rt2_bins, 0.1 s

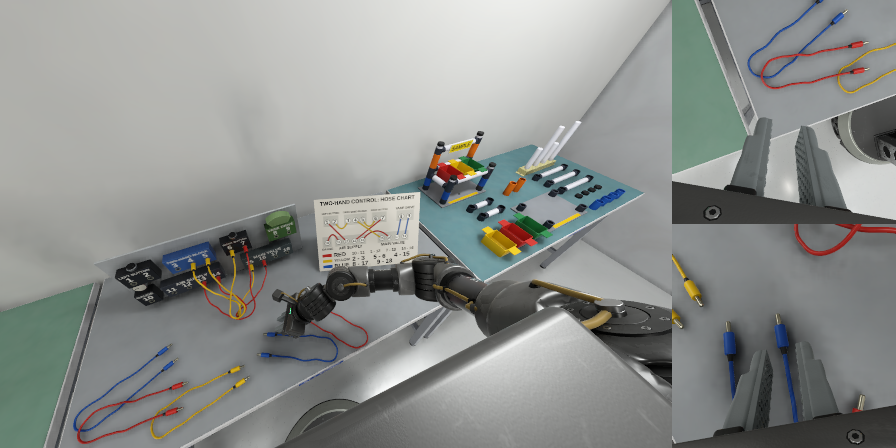R 436 37 85, 24 57 -79, 92 -39 0, 20. L 332 579 340, 22 -13 -97, -47 -88 1, 20. Base. Head -21 46. Camera 125 -28 811, 65 -26 -72, -37 -93 0

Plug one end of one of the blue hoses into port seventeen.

0 128 132 121 128 128 128 208 128 128 128 128 128 128 208 128 128 128 128 128
